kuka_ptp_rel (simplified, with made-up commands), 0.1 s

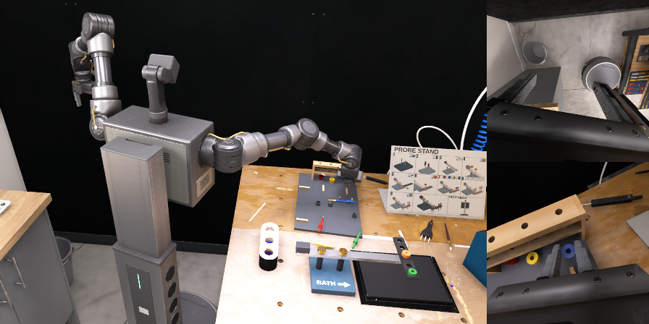R joints 88 25 124 55 59 -31 3, 656 -633 59, 73 3 -68, 5 -100 0, 25. L joints 160 10 118 116 19 44 132, 309 576 344, 0 0 -100, 0 -100 0, 110. Torso joints 779. Base. Camera -1000 -755 1083, 79 32 -51, 39 -92 2

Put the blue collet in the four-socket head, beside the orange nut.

R: PTP_REL {A1 0.53, A2 -0.09, A3 -0.67, A4 1.28, A5 1.13, A6 -0.37, A7 -1.03}
R: GRIP(21.2)
L: PTP_REL {A1 0.00, A2 -0.06, A3 0.03, A4 0.03, A5 0.00, A6 0.00, A7 0.04}
